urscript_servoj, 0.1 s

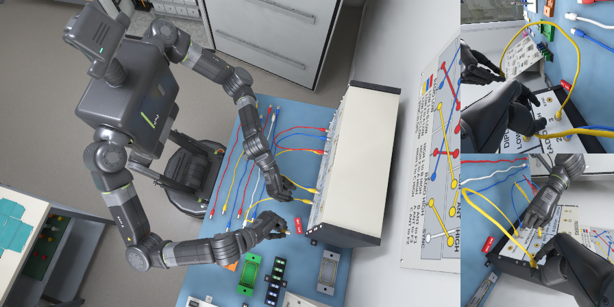R joints 35 45 -18 99 76 -61 -85, 565 -262 222, 77 -1 -64, 2 100 0, 2, tips 14 34 125, 16 58 126, 7 44 64, -10 43 57, -21 41 52. L joints 48 6 -62 85 17 -45 -37, 566 -123 141, 83 1 -56, -2 100 -1, 14, tips 15 -26 124, 15 -66 126, 6 -43 74, -10 -40 66, -21 -39 59. Torso joints 387. Base. Camera 529 -346 1150, -21 29 -93, 95 29 -12
servoj([0.6047, 0.7871, -0.3175, 1.7357, 1.3292, -1.0647, -1.4906]) # right
rq_move(249) # right
set_thumb([0.014, 0.034, 0.125]) # right
set_index([0.016, 0.058, 0.126]) # right
set_middle([0.007, 0.044, 0.064]) # right
set_ring([-0.010, 0.043, 0.057]) # right
set_little([-0.021, 0.041, 0.052]) # right
servoj([0.8429, 0.1037, -1.0815, 1.4857, 0.3023, -0.7852, -0.6451]) # left
rq_move(218) # left
set_thumb([0.015, -0.026, 0.124]) # left
set_index([0.015, -0.066, 0.126]) # left
set_middle([0.006, -0.043, 0.074]) # left
set_ring([-0.010, -0.040, 0.066]) # left
set_little([-0.021, -0.039, 0.059]) # left
set_torso([0.387])
set_base([0.000, 0.000, 0.0000])

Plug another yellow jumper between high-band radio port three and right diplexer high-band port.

servoj([0.6076, 0.7854, -0.3195, 1.7362, 1.3264, -1.0659, -1.4870]) # right
rq_move(255) # right
set_thumb([0.016, 0.043, 0.122]) # right
set_index([0.017, 0.050, 0.123]) # right
servoj([0.8558, 0.1301, -1.0635, 1.6749, 0.3565, -0.9809, -0.6031]) # left
rq_move(220) # left
set_thumb([0.015, -0.027, 0.124]) # left
set_index([0.015, -0.066, 0.125]) # left
set_little([-0.022, -0.039, 0.059]) # left
set_base([0.000, 0.000, 0.0001])
